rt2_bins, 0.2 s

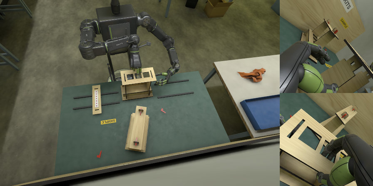R 428 57 252, 4 -3 -100, 100 -8 4, 33, tips 15 22 124, 24 70 125, 6 69 125, -10 43 56, -22 42 51. L 486 200 173, -13 -99 -1, -99 13 -6, 53, tips 15 -12 125, 24 -79 125, 7 -80 126, -10 -40 66, -21 -39 59. Base. Camera 987 -120 1050, -42 16 -89, 28 96 4

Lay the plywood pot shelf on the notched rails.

0 128 128 127 131 128 128 208 128 128 128 128 128 128 128 128 128 128 128 128 128 128 128 128 131 133 131 104 123 166 129 122 128 128 135 128 128 136 128 128 128 128 128 128 128 128 128 128
